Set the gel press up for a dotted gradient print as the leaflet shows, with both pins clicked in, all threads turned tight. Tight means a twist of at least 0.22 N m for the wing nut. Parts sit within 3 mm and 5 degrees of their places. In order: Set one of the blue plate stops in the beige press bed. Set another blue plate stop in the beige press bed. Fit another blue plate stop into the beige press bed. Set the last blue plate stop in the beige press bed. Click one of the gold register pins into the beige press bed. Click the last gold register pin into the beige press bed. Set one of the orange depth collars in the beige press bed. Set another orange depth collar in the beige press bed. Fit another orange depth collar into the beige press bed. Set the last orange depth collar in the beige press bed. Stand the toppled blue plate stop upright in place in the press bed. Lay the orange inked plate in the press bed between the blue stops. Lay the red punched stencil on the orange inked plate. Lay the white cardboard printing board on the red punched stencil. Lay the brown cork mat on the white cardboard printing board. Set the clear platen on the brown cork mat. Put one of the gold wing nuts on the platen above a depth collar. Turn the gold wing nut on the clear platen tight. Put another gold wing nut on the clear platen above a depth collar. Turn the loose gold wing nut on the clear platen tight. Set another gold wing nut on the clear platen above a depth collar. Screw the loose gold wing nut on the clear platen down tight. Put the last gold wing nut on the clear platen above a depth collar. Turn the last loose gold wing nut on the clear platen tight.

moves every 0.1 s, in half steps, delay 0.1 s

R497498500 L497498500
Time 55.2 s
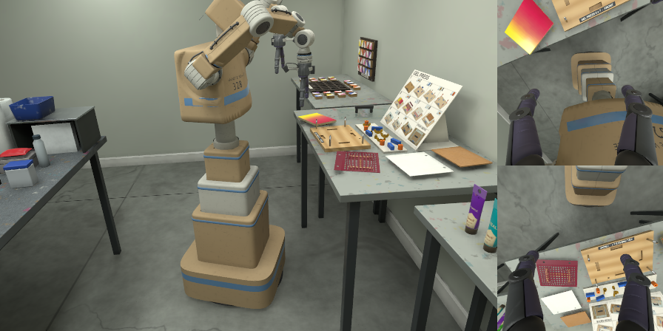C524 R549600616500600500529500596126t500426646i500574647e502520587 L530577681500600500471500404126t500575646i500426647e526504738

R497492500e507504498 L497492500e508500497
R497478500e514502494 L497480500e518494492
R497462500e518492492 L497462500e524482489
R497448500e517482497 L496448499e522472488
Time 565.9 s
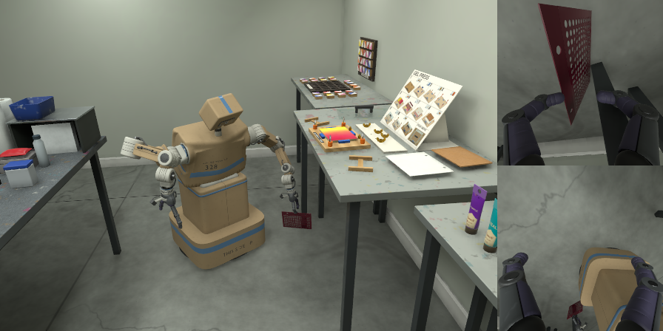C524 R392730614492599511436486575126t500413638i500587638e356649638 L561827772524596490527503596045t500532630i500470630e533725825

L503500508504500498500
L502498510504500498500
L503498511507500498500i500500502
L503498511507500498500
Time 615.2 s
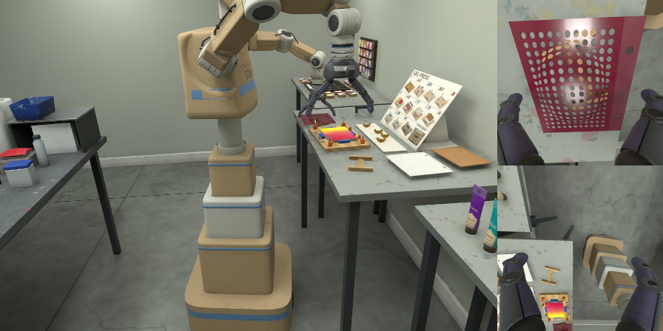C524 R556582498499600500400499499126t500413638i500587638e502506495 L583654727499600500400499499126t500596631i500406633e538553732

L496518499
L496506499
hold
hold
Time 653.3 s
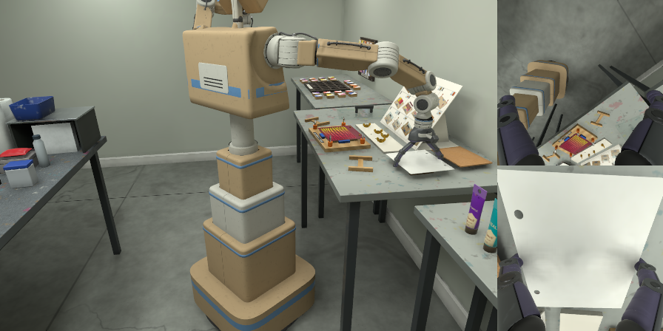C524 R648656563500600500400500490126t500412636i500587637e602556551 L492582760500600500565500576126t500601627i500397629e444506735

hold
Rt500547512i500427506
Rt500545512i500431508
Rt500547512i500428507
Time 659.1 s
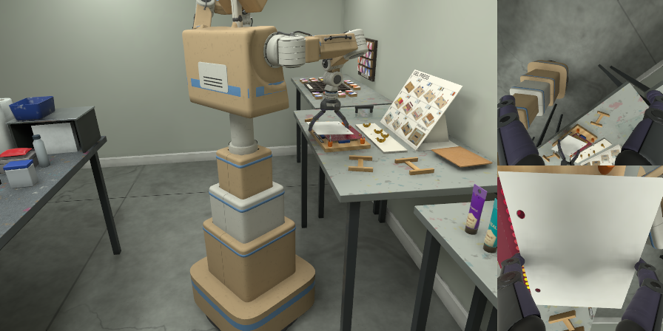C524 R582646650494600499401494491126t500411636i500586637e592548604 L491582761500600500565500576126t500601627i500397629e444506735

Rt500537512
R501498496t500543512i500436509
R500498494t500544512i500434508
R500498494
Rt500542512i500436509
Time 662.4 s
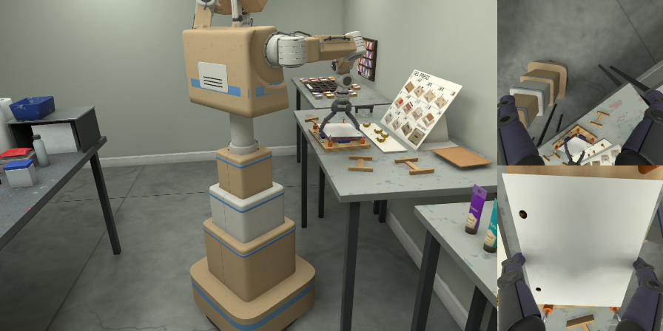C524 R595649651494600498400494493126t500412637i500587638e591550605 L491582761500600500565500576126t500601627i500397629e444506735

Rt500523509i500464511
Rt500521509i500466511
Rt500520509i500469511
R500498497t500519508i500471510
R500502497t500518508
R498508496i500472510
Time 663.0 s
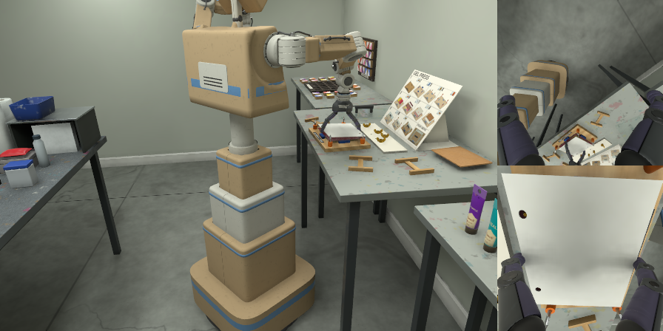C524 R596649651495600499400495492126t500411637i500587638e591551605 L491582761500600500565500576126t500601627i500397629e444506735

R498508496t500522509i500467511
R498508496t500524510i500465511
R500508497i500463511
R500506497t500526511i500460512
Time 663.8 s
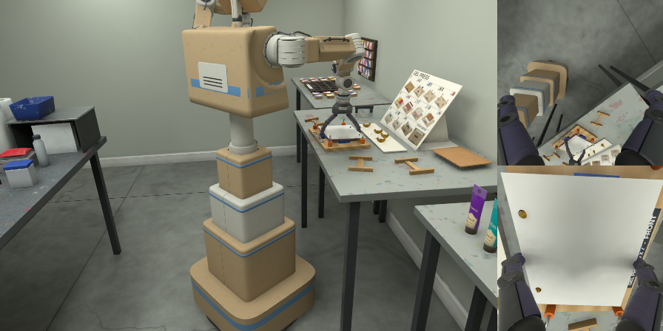C524 R596651651495600499400495492126t500411637i500587638e591552606 L491582761500600500565500576126t500601627i500397629e444506735

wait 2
Rt500523509i500465511
Rt500509504i500486506
Rt500499500i500501500
Rt500497498i500503499
R497498497t500495496i500504497
R497498497t500493494i500507496
hold
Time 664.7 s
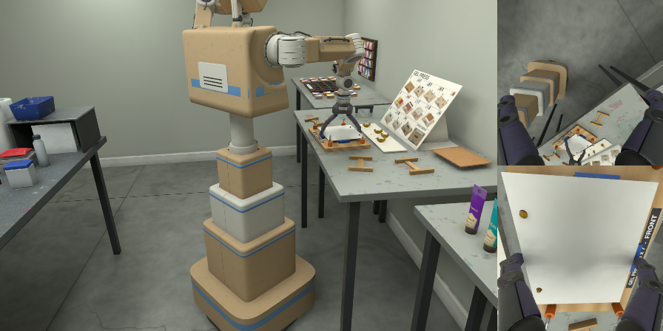C524 R596651651495600499400495493126t500409635i500590636e591552606 L491582761500600500565500576126t500601627i500397629e444506735

Ri500505497
hold
hold
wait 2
R498468496t500510508i500490507
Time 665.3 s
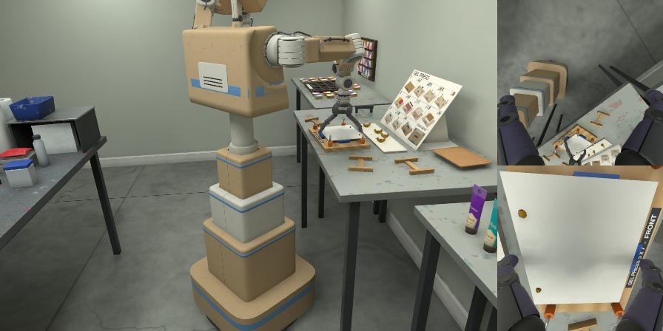C524 R596651651495600499400495492126t500403630i500596632e591552606 L491582761500600500565500576126t500601627i500397629e444506735

R500438494500500497500t500512510i500487509
R505412486501500496500t500513510i500488508
R512408470501500493500t500513508i500489506
R526436440t500506503i500493504
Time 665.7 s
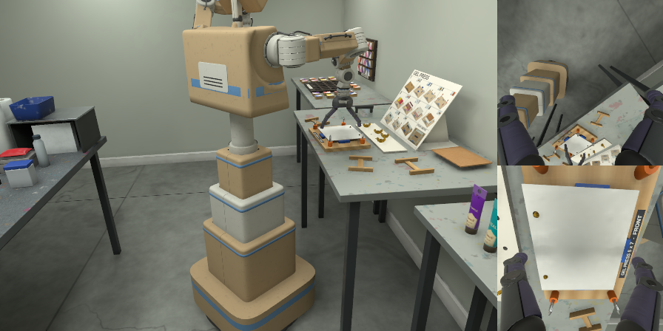C524 R596641650497600499400497492126t500414639i500586639e593545603 L491582761500600500565500576126t500601627i500397629e444506735

R539470414500502497500t500504502i500495503
R547492399t500501501i500497502
R550498393499502501500i500496502
R550498396499502501500t500502502i500497502e519490414
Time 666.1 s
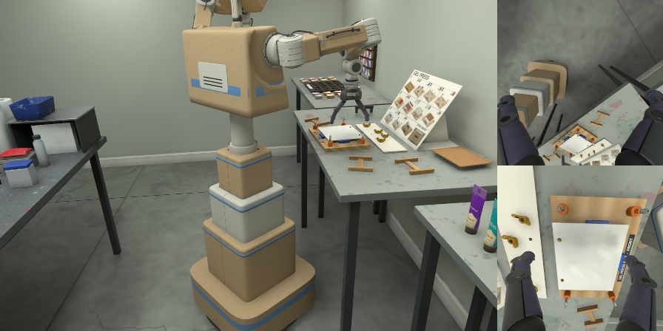C524 R604633635500600500400500493126t500421643i500579643e600539587 L491582761500600500565500576126t500601627i500397629e444506735

R548498398500502500500t500503501i500493503
R548498395500502500500t500514505i500477507
R547498396500502500500t500506502i500492503
R548498398t500498499i500505498
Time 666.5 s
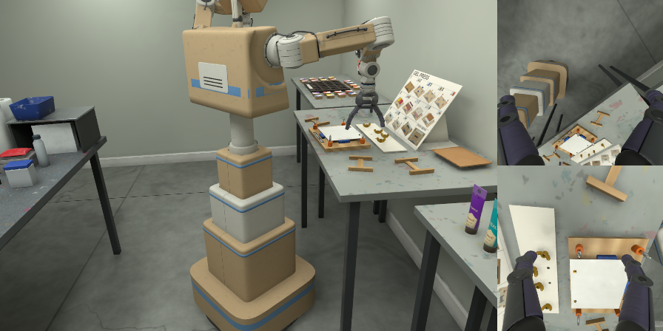C524 R614633614499600500400499495126t500425645i500571647e603538567 L491582761500600500565500576126t500601627i500397629e444506735

R550498396500502500500i500513496
R548498398499504499500
R547498399e489498447
R548496398t500499500e488502451
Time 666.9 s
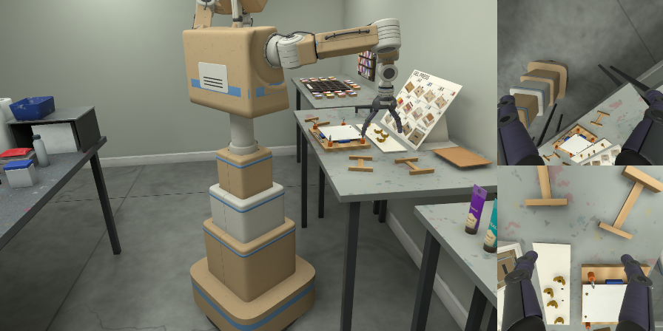C524 R625633593499600501400499496126t500424645i500575646e602538551 L492582761500600500565500576126t500601627i500397629e444506735

R547496399500502500500e488514457
R547498399
R547498396499502499500
R544498402499502499500
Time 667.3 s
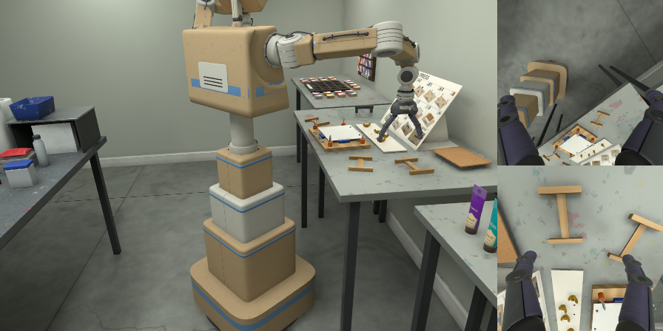C524 R635633572499600501400499498126t500423645i500576645e599540539 L492582761500600500565500576126t500601627i500397629e444506735

R543496406
R535496424499502499500
R525496444
R512496470
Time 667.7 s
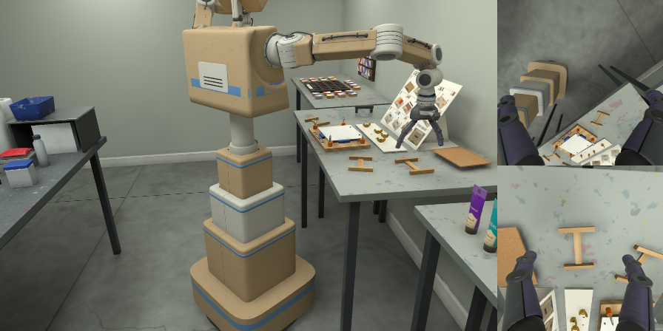C524 R644633553499600501400499499126t500423645i500576645e598541536 L492582760500600500565500576126t500601627i500397629e444506735

R504496490
hold
hold
hold
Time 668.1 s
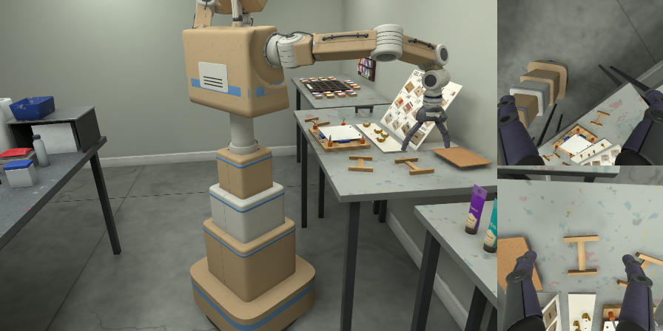C524 R646633550499600500400499499126t500423645i500576645e598542537 L492582760500600500565500576126t500601627i500397629e444506735

hold
R496496502
R494496503
hold
hold
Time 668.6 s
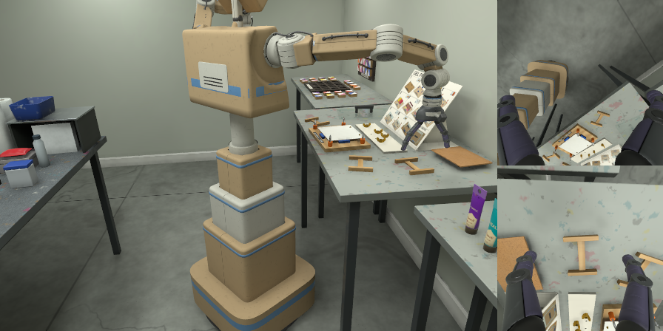C524 R646633550499600500400499499126t500423645i500576645e598542537 L492582760500600500565500576126t500601627i500397629e444506735

hold
B502498502
B509492506
B519484513
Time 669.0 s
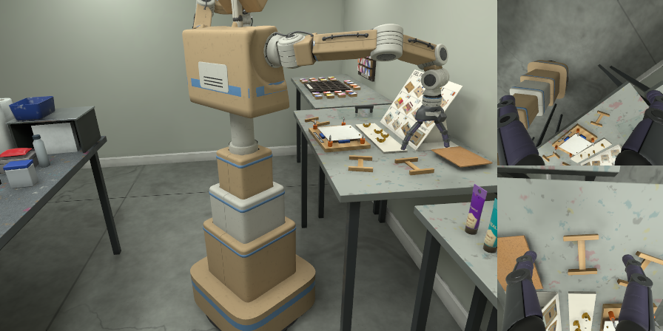C524 R647633551500600500400500499126t500423645i500576645e598542537 L491582760500600500565500576126t500601627i500397629e444506735

B529476520
B535471524
B538469526
B538469526
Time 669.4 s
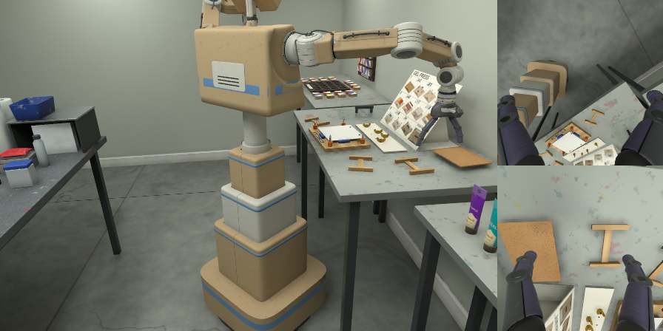C524 R666633560499600500400499493126t500423645i500576645e616542543 L500582761500600500561500580126t500601627i500397629e453506733

B535472524
B528477519
B518484512
hold
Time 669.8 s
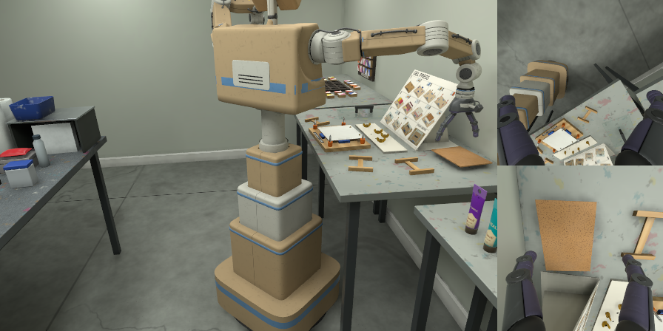C524 R687633572499600500401499487126t500423645i500576645e639542552 L508582762500600500555500583126t500601627i500397629e462506730

hold
hold
hold
hold
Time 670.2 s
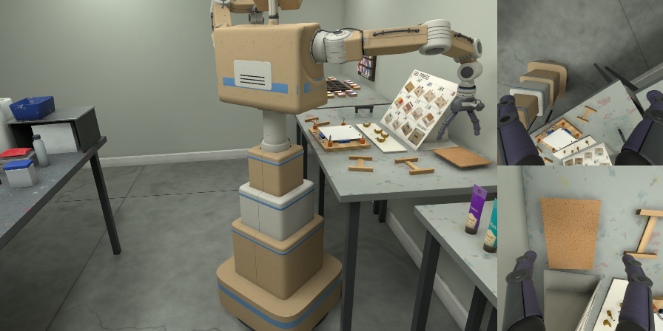C524 R687632572500600500401500487126t500423645i500576645e642542552 L507582761500600500555500583126t500601627i500397629e463506730

hold
hold
hold
hold
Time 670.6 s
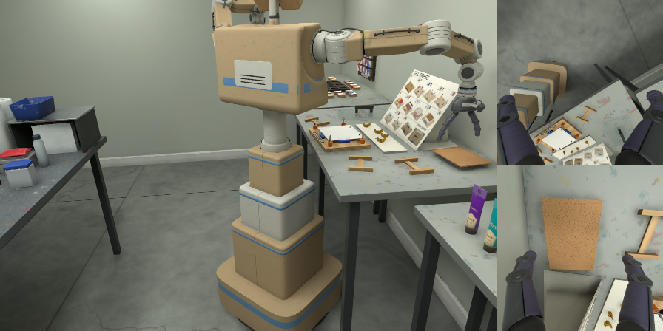C524 R688633572499600500401499487126t500423645i500576645e642542553 L508582761500600500555500583126t500601627i500397629e464506730

hold
hold
R499520499
R497542497
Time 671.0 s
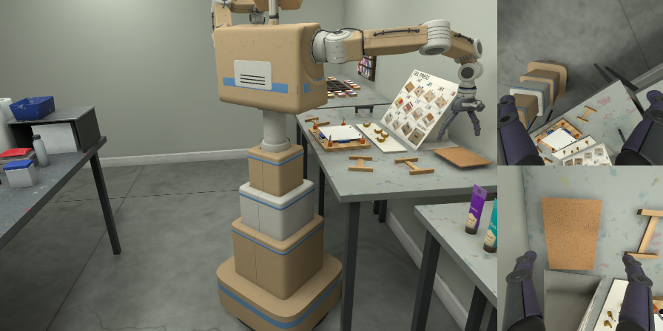C524 R688633572499600500401499487126t500423645i500576645e642542553 L508582761500600500555500583126t500601627i500397629e464506730

R497550497e506538514
R499542499e506538514
R497524497
hold
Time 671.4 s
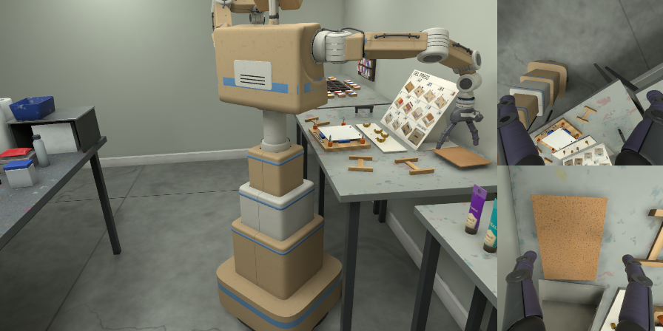C524 R688643572499600500401499487126t500423645i500576645e642548555 L508582761500600500555500583126t500601627i500397629e464506730

hold
R497496500
hold
hold
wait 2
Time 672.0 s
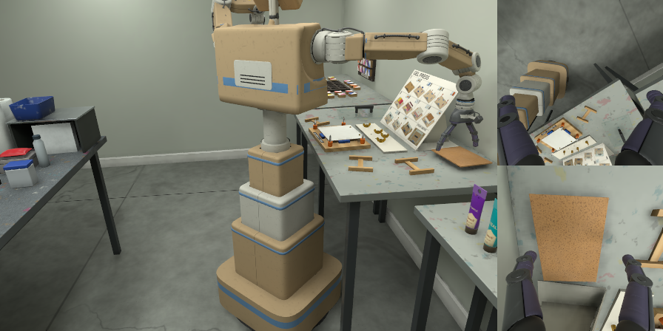C524 R688644572499600500401499487126t500423645i500576645e642549555 L508582761500600500555500583126t500601627i500397629e464506730

Rt500513501i500487501
Rt500515501
R497496500t500514501i500488501
Rt500509500i500488500
Rt500506500i500488500
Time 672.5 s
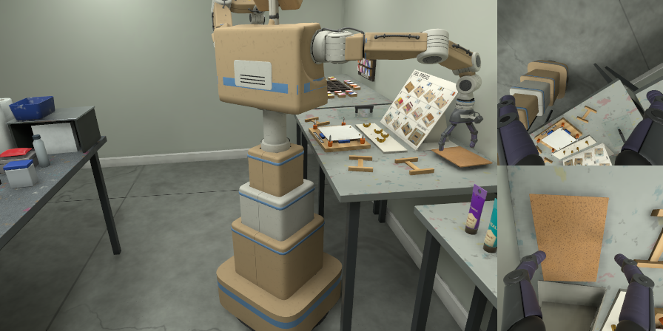C524 R688644572499600500401499487109t500438646i500563647e642549555 L508582761500600500555500583126t500601627i500397629e464506730

Rt500505500i500489500
Rt500505500i500490500
Rt500506500i500495500
Rt500507500i500495500
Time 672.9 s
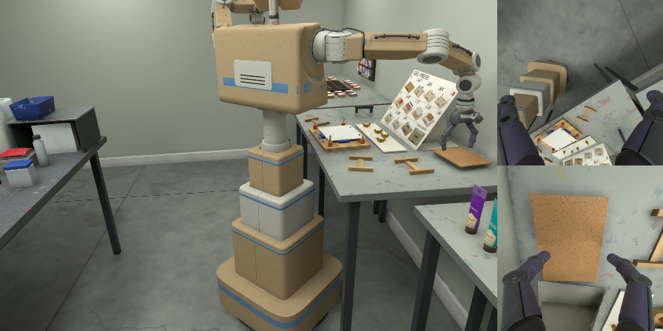C524 R688643572499600500401499487089t500445646i500550647e642549555 L508582761500600500555500583126t500601627i500397629e464506730

Rt500501500i500499500
Rt500509500i500479498
Rt500501500i500499500
Rt500503500
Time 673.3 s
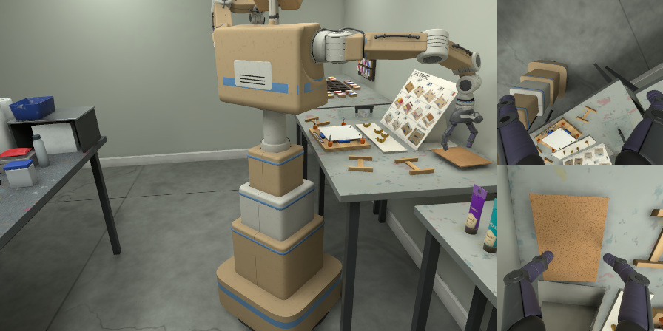C524 R688643572499600500401499487072t500452646i500540646e642549555 L508582761500600500555500583126t500601627i500397629e464506730

hold
hold
hold
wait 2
R516510501
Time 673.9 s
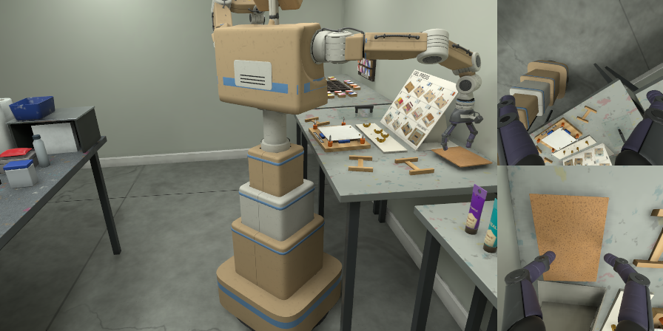C524 R688643572499600500401499487078t500452646i500546647e642549555 L508582761500600500555500583126t500601627i500397629e464506730

R533524503
R526534505
R509532502500500497500
R499520499
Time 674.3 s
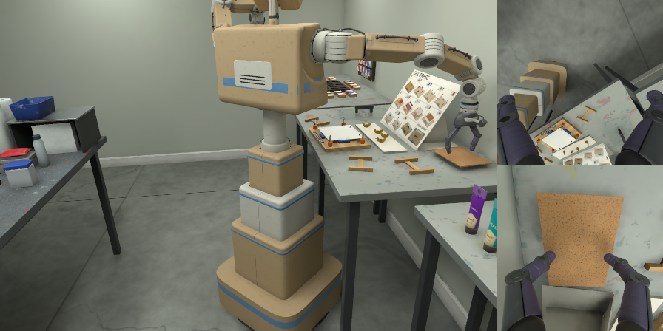C524 R693648573499600500401499487078t500452646i500546647e644554564 L508582761500600500555500583126t500601627i500397629e464506730

hold
hold
hold
hold
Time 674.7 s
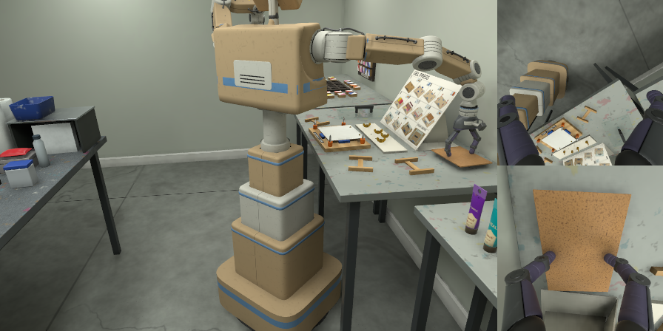C524 R693650573500600500401500487077t500452646i500546646e644555565 L508582761500600500555500583126t500601627i500397629e464506730

hold
R497500497t500501500
R491500498i500501501
R486500498
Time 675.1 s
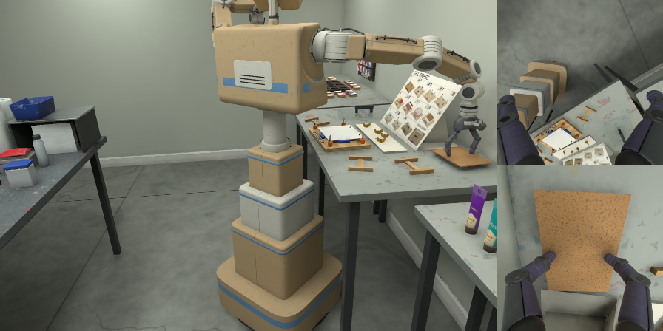C524 R693650573500600500401500487077t500452646i500546646e644555565 L508582761500600500555500583126t500601627i500397629e464506730

R481500496
R481500496i500503501
Ri500504501
R493500499i500505501
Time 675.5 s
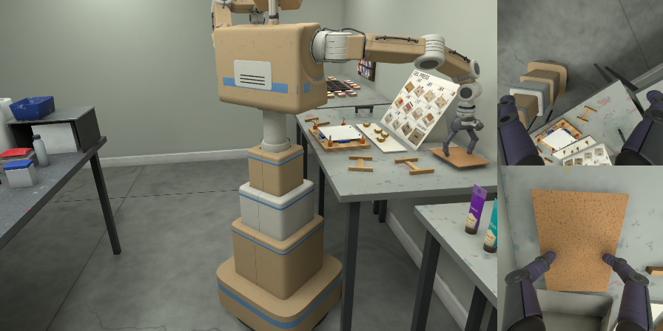C524 R690650572500600500401500487075t500453646i500544647e643554560 L508582761500600500555500583126t500601627i500397629e464506730

Ri500506500
hold
Ri500506500
hold
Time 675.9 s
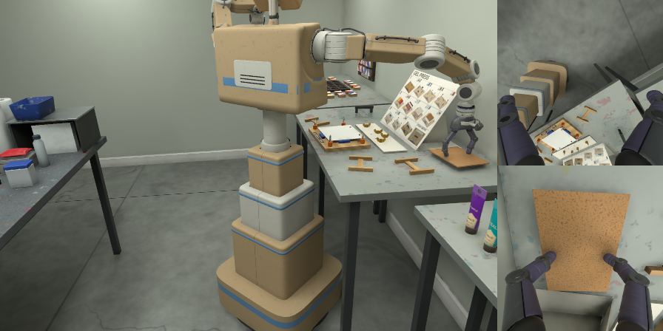C524 R690650572500600500401500487077t500453646i500546647e643554560 L508582761500600500555500583126t500601627i500397629e464506730

hold
Rt500499500
R497496500500500500500t500501500i500501500
R496486499t500496501i500504501
R496472499t500482501i500516500
